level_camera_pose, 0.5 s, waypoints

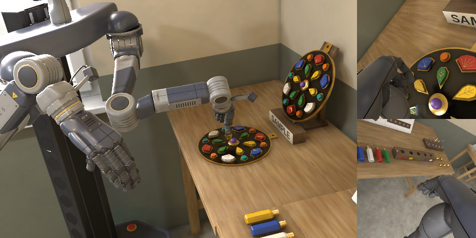R -187 439 632, 0 100 0, 85 0 -53, 96, tips 15 -12 123, 21 106 124, 4 106 125, -13 107 122, -28 104 102. L 100 700 1200, 0 100 0, -18 0 -98, 26, tips 16 -18 108, 16 -75 108, 7 -43 72, -10 -41 62, -22 -40 56. Base. Camera 752, -6 47 88, 99 12 0
R453610408500600500585500447096t500500500i500500500m500500500r500500500l500500500 L525675550500600500482500402026t500500500i500500500m500500500r500500500l500500500 B500500500

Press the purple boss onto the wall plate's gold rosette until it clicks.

L520661568500600500480500402028t500501500i500499500m499500503r500501504l501500503
